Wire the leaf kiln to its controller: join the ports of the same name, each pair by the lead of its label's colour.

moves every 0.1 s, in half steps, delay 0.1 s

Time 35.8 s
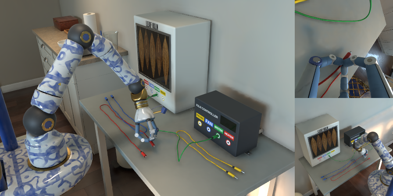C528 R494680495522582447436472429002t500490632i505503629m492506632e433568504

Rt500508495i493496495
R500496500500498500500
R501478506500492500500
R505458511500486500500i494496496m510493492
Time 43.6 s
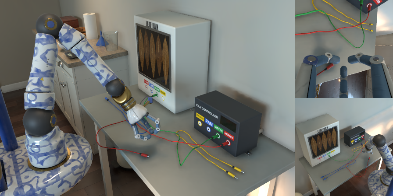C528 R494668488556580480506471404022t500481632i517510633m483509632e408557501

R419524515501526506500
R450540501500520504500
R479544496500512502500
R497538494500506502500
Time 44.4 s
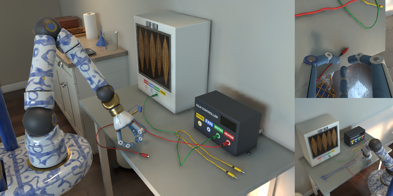C528 R479679489549582470489472405022t500481632i517510633m483509632e402561509

R513516491500496502500
R524532483500494502500
R522540483500496500500
R515540486500496500500
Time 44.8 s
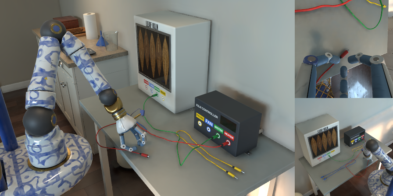C528 R483683487549582471492472404022t500481632i517510633m483509632e405565514

R507530491
R504520496
R502510500
hold
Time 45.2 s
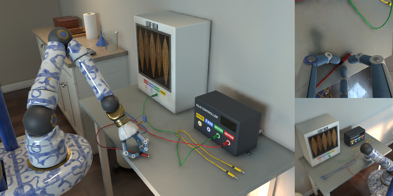C528 R484690486549582472493471404022t500481632i517510633m483509632e407574524

R500500500
hold
Rt500503500i497498500m502499500
R502502498t500506500i495497500m504498500
R504506496m504498500
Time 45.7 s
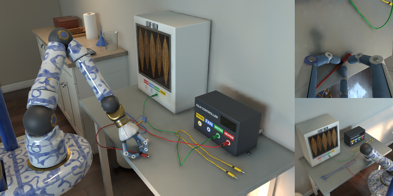C528 R484690486549582472493472404020t500483633i515509633m484509632e407575524

Rt500504500i495497500m504498500
R502502498t500504500i495497499m504498500
R502502498500500500500i498499499m504498500
Rt500504500i500500499m502499500
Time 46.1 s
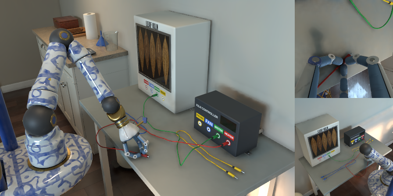C528 R485690485549583472493472404009t500488632i511506633m488507633e408576525

Rt500502498i495497497m505497497
R500498498
R500488500t500502498i494497498m505497496
R498476500t500504498i497498500
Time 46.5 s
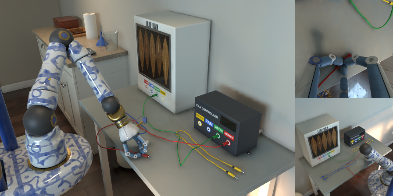C528 R485690485549583472493472404005t500489632i508504630m490506633e408576525

R494468503t500505497m505496496
R490464505i497498498m505496496
R489470505t500505497i496498498m506495496
R490480505i495497497m507495495
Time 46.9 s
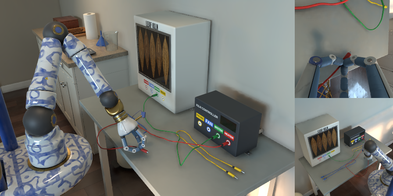C528 R483683486549583473493472404002t500490632i505503630m491506632e406567517

R494490505t500506496i495497497m508494494
Rt500507495i494497496m509494493
hold
Rt500508495i493496495m510493492
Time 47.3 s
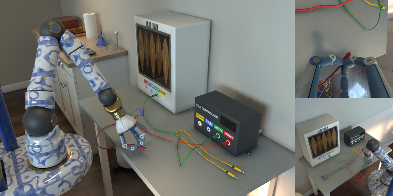C528 R482681486549583472493472404001t500490632i505503630m491506632e405564513

hold
R498496502
R493478511500498500500
R485460526500496498500e472464451
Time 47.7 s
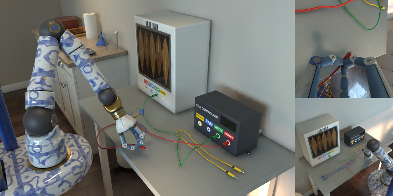C528 R482680487549583472493472404001t500491632i505503630m491506633e405563512

R478454555500490498500i494496496m509493493e464464448
R475460585498486498500i493495495m510493492
R481474603498482496500t500509494i492495494m511492491
R486488612498478496500t500510493i490494493m513491490
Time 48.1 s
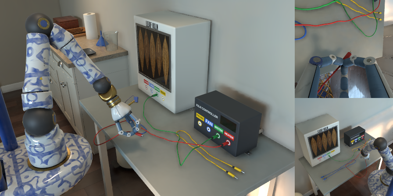C528 R477671501553582476501471404001t500490633i505503630m492506633e398556501

R487498616500476496500t500509494i492495494m511492491
R487502616500476496500t500508495i493496495m510493492e481520532
R487500616500474496500t500509494i492495494m511492491e482522534
R489500618500470496500i493496495m510493492e485522532
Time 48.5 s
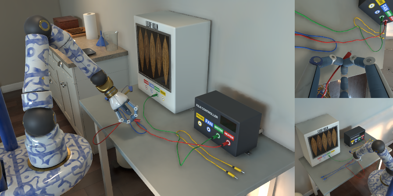C528 R474670527559579485517469406001t500491633i505503630m492506633e394559506

R488502614500470496500i492495494m511492491e488522534
R488502614502470496500t500510493i491494493m512492490e490524533
R489502616502470496500t500511492i490494492m513491489e491526531
R489500616502470496500e496528533
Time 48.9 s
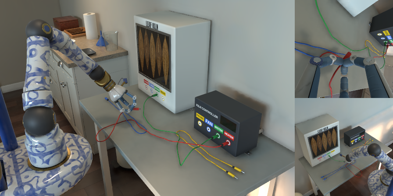C528 R471670553564577498536468412001t500491633i505503631m492506633e392564513

R489500616501470494500
R489502616501470494500
R489502616504470496500
R491502616504472498500
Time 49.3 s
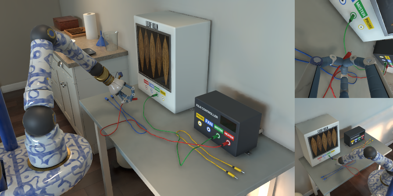C528 R468670579566575512553466422001t500491633i505503631m492506633e392570521

R491502616504474496500e514540537
R495504615504476496500e514546539
R506510612504478498500e528554539
R521514602502482498500e541560540
